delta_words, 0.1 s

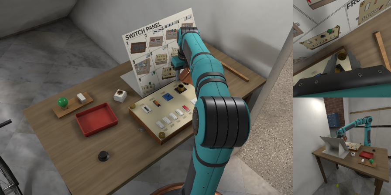R 183 815 915, 0 100 0, 94 0 35, 37. Base. Camera 1710, 1 72 69, 100 -2 0

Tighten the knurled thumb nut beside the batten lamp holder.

R up 1 away 1 ccw 31 open 3 B500500500
